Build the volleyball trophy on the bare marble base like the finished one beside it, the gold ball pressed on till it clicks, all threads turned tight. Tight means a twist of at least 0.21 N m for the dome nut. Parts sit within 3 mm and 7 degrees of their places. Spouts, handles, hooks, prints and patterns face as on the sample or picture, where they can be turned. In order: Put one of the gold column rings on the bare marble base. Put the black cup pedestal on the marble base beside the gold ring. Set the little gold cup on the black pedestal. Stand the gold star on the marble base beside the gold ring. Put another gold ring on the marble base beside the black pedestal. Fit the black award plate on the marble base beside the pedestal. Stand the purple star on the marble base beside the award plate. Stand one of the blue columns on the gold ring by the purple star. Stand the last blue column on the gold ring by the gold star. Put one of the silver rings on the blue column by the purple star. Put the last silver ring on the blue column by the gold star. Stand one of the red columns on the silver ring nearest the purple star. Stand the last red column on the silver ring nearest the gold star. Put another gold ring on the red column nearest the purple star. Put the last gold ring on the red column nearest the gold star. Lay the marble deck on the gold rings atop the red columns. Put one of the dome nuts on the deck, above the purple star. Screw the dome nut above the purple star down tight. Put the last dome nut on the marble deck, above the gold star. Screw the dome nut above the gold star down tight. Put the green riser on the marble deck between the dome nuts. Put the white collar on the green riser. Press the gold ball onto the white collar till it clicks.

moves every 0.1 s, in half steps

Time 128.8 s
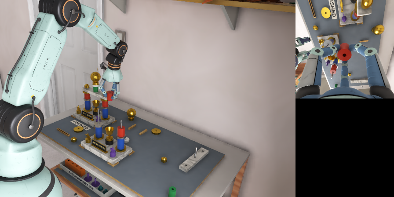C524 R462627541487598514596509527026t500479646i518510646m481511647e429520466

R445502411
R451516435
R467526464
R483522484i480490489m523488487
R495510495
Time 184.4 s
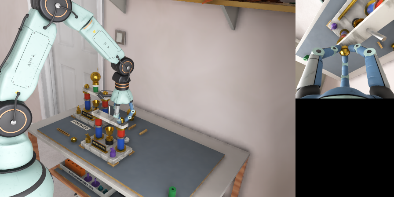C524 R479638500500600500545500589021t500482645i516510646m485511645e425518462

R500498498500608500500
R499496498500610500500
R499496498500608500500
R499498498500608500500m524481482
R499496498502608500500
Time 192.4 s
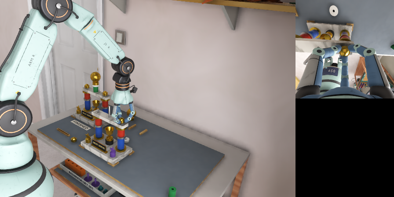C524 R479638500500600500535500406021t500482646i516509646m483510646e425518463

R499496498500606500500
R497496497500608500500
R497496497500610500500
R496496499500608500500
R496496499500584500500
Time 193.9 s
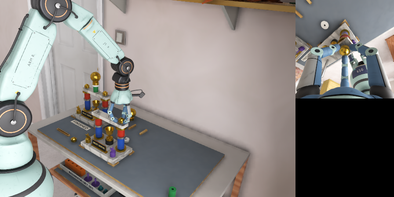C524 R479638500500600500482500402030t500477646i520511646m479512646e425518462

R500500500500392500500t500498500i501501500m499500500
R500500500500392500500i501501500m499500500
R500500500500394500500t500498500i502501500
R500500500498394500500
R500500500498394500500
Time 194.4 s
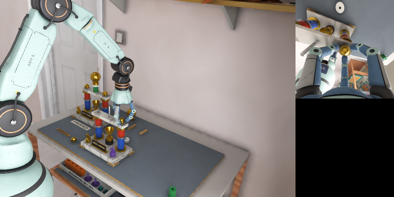C524 R479638500501600499574499433034t500475646i522513646m479512646e425518462

R500500500500394500500
R500500498500394500500
R500500498500394500500
R500500500500392500500
R500500500500394500500
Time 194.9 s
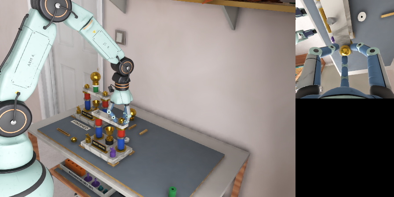C524 R479638500501600500596499527034t500475646i522513646m478512646e425518462

R500500500500392500500
R500500500500392500500
R500500500498394500500
R500500500498392500500
R500500502500394500500
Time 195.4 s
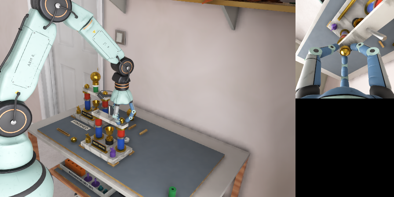C524 R479638500500600500528500596034t500475646i522513646m478512646e425518462

R500500500500392500500
R500500500500394500500
R500500500500394500500
R500500500498392500500
R500500500498394500500
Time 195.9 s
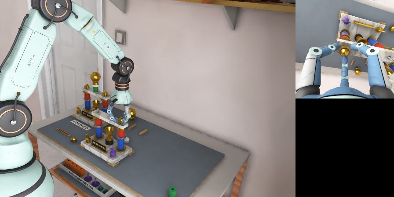C524 R479638500500600500434501575034t500475646i522513646m478512646e425518462

R500500500500394500500
R500500500500394500500
R500500500500394500500
R500500500500392500500
R500500500500400500500t500505500i496498500m504498500
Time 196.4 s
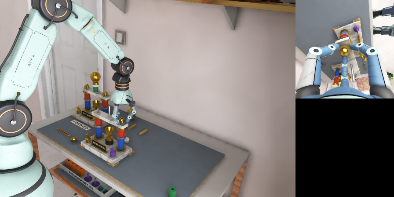C524 R479638500500600500400500494034t500475646i522513646m478512646e425518462

R500500500500434500500
R500500500500470500500t500505500
R500500500500488500500t500499500i496498500m504498500
R500500500500502500500t500504498i496497498m505497498
R500500500500542500500t500511495i489493494m512493494
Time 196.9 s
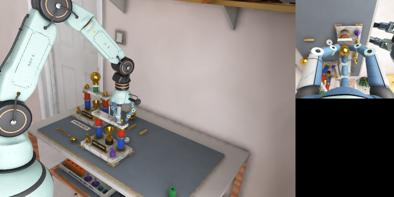C524 R479638500500600500405500468024t500479646i517509646m483510646e425518462

R500500500500582500500t500512495i487493493m513493493
R500498500500600500500t500513494i485493492m515491491
R499498498500602500500t500515493i482491490m517489490
R499498498500604500500t500517492i479489488m520487488
R498498500500604500500t500519490i477488485m523486485
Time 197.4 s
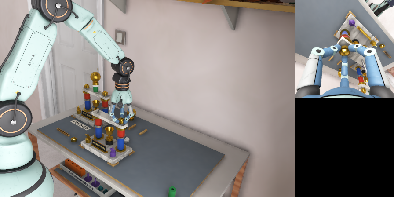C524 R479638500500600500418500557022t500481646i516509645m483509645e425518462

R500498500500604500500t500521488i475486483m526485482
R500498500500604500500t500522488i474485482m527486481
R498498500500604500500
R498496500500604500500
R498496500500604500500
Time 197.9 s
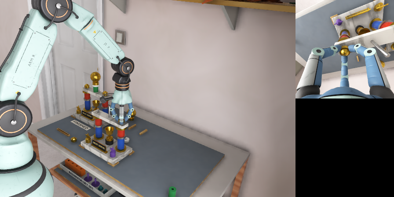C524 R479638500500600499501501600021t500481645i516510645m484509645e425518463

R498498500500602500500
R498496500502604500500
R500496500502604500500
R500496500500604500500
R500496500500604500500
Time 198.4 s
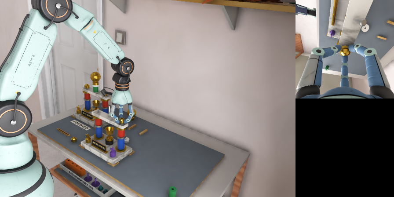C524 R479638500500600500584500555021t500481645i516510645m484509645e425518462

R500496500500604500500
R500496500500604500500
R500496500500604500500
R500496500500602498500
R500496500500604498500t500516492i479489487m521490487
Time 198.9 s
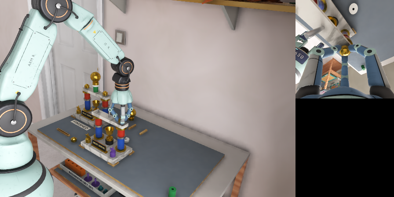C524 R479638500501600499592499461021t500481645i516509645m484509645e425518463

R500496500502604500500t500514493i481490489m519491489
R500496500502604500500
R500496498500604500500i479492488m518488489
R500498498500602500500i478495488m516485489
R500496498500604500500t500515493i475497488m516483489
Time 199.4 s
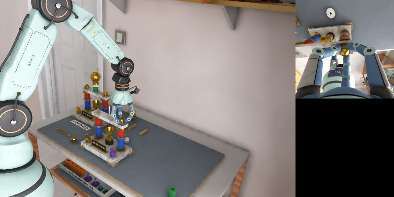C524 R479638500500600500519500402021t500482645i518505645m487514645e425518462

R500496498500606500500t500518491i473496485m518481486
R498496500500596500500t500520490i470496483m520478483
R499496498500560500500t500520489i469497482m521476481
Ri468498482m520474481
Ri468499482m519473481
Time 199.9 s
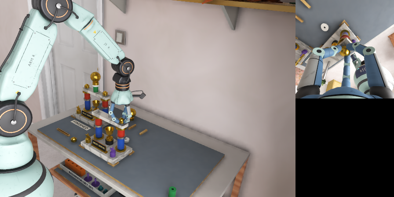C524 R479638500500600500465500406020t500483645i518503644m488515645e425518462

R497496497500502500500i467500482m519472481
Rt501520489i467501482m519471480
Rt501515492i474498486m518478485
Rt500505498i492499497m506493497
Rt500499500i501501500m499501500
